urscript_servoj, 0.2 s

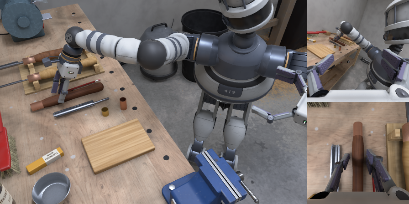R joints 136 0 -91 103 89 -72 118, 344 -591 40, 31 -31 -90, -71 -71 0, 47. L joints 145 55 67 100 15 -72 113, 329 73 234, -39 -92 -7, -88 35 33, 120. Torso joints 387. Camera 930 -42 712, -68 -22 -70, -31 95 0
servoj([2.3658, 0.0079, -1.5845, 1.7915, 1.5488, -1.2538, 2.0639]) # right
rq_move(156) # right
servoj([2.5300, 0.9567, 1.1608, 1.7498, 0.2565, -1.2526, 1.9667]) # left
rq_move(0) # left
set_torso([0.387])

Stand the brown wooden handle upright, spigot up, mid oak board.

servoj([2.3501, 0.0211, -1.5601, 1.7842, 1.5586, -1.2426, 2.0636]) # right
servoj([2.5299, 0.9564, 1.1614, 1.7489, 0.2571, -1.2539, 1.9666]) # left
